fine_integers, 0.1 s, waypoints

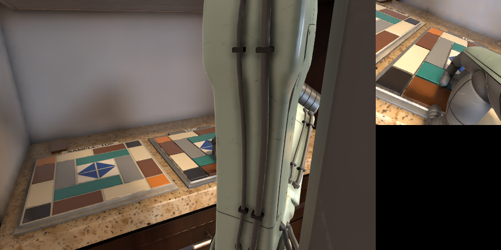R 392 -143 13, 6 33 -94, 100 3 7, 26, tips 23 25 129, 23 87 132, 8 54 76, -14 52 67. Base. Camera -129 171 341, 88 -36 -32, -39 -92 -3
39227,-14272,1304,-20256,-21029,-4150,2624,2255,2505,12851,2291,8682,13159,833,5397,7582,-1353,5170,6730,0,0,0

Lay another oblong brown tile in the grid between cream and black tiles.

39154,-14266,1333,-20268,-21050,-4174,3141,2154,2140,13140,2169,9176,13253,833,5297,8081,-1353,4970,7130,-62,2,1
